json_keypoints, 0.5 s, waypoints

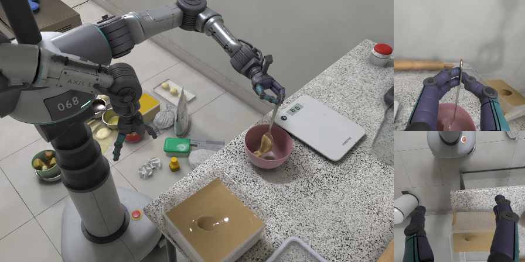R 271 49 929, 0 0 -100, 0 100 0, 83, tips 0 -50 96, 8 49 97, -8 49 97. L 417 357 965, 92 -38 2, -38 -92 12, 0, tips 0 5 96, 8 -3 95, -8 -3 95. Camera 717 -186 1512, -49 46 -74, 68 73 0
{"right": {"points": [271.2, 49.4, 1048.7, 271.4, -2.2, 928.7, 271.2, 101.0, 928.6], "thumb": [0.0, -49.8, 96.1], "index": [7.6, 49.0, 96.9], "middle": [-7.6, 49.0, 96.9]}, "left": {"points": [306.3, 402.8, 962.9, 413.3, 347.6, 966.5, 420.9, 365.9, 964.1], "thumb": [0.0, 4.7, 95.7], "index": [7.6, -2.7, 95.4], "middle": [-7.6, -2.5, 95.0]}}

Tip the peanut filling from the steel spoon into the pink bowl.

{"right": {"points": [271.1, 49.3, 1048.7, 271.3, -2.3, 928.7, 271.2, 100.9, 928.7]}, "left": {"points": [307.4, 406.3, 963.4, 414.8, 352.1, 967.4, 422.3, 370.5, 964.5], "thumb": [0.0, -25.1, 65.8], "index": [7.6, 22.5, 76.2], "middle": [-7.6, 22.7, 74.9]}}
